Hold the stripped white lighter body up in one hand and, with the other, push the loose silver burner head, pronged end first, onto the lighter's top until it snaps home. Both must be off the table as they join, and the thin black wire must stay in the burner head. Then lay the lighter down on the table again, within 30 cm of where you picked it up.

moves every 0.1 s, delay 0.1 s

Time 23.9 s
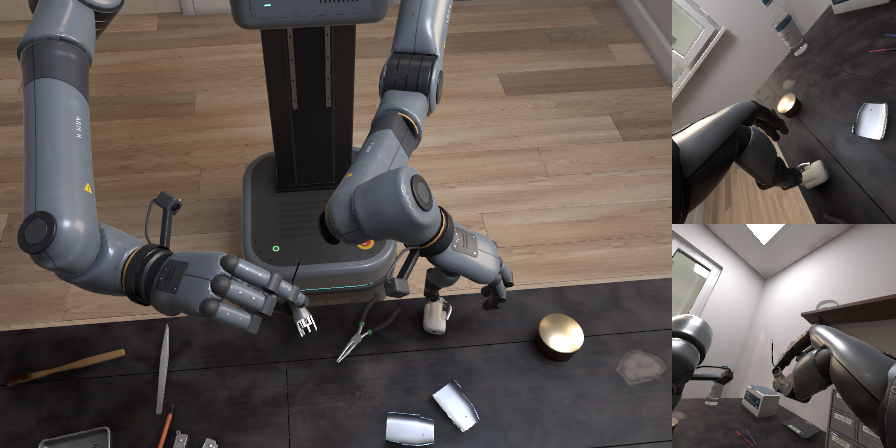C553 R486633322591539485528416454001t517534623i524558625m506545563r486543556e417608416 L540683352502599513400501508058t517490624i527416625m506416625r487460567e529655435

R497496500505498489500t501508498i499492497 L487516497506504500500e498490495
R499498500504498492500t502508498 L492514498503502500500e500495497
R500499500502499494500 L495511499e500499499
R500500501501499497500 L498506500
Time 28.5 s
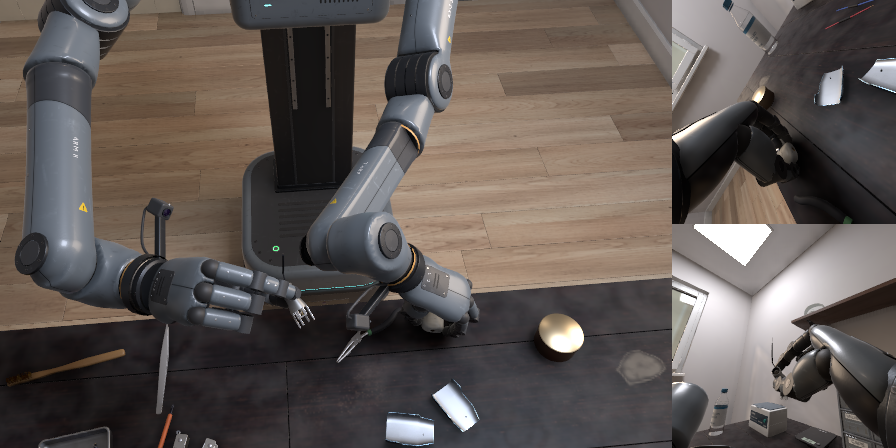C553 R485632322596526490518415450001t517534623i525559625m506545563r486543556e418613415 L535696351505598518402501522032t517482624i525435626m506432624r487460567e532656435

Lt501484497i499508497m500506498r500500497
Lt502479495i499510497m500509497
L500500500500500500500t502478495i499512497m500509497r500500497
L499501500t502478495i499513496m500510497r500500497
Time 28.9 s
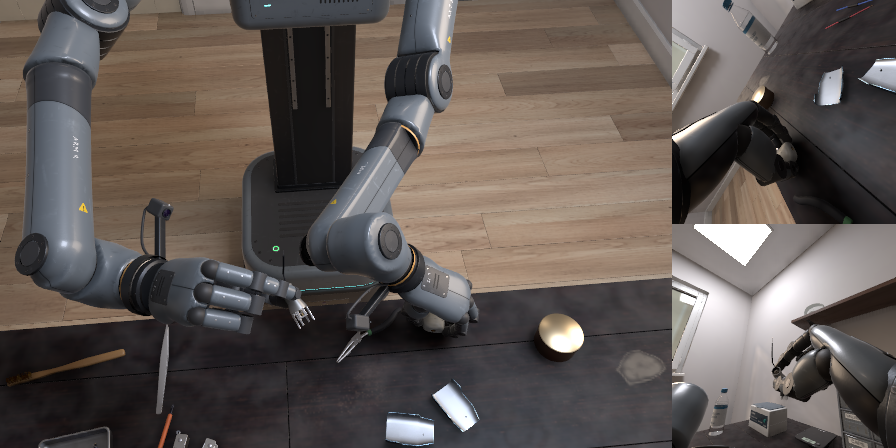C553 R485632322596526490518415450001t517534623i525559625m506545563r486543556e418613415 L535696351505598518402501522028t517478623i525436625m506433624r487460564e532656435

L499501501501500501500t502479495r500500497
Lt502483496i499511497m500508498r500500497
L500498500t502480495m500508497r500500497
L500494499t502478494i499513496m500510496
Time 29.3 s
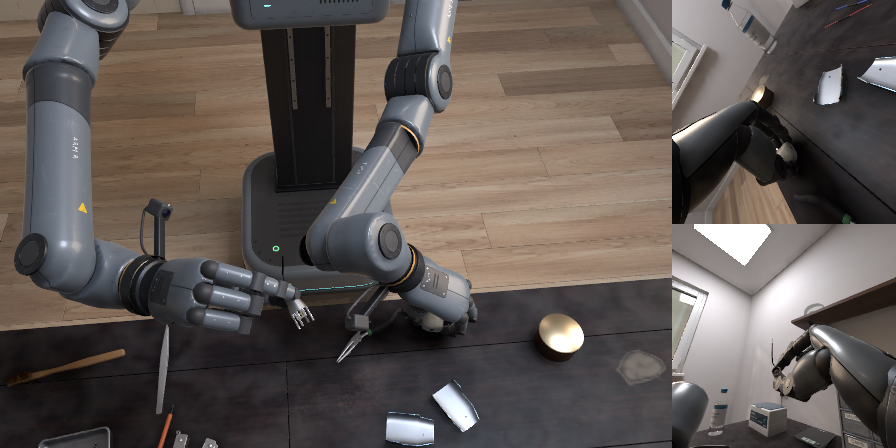C553 R485632322596526490518415450001t517534623i525559625m506545563r486543556e418613415 L535696351504598519402500522028t517479624i525436625m506433624r487460560e532656435

L501488499t502483496i499510497m500507497r500499497
L504480498t502484497
L508474496m500507498
L510472494r500499499
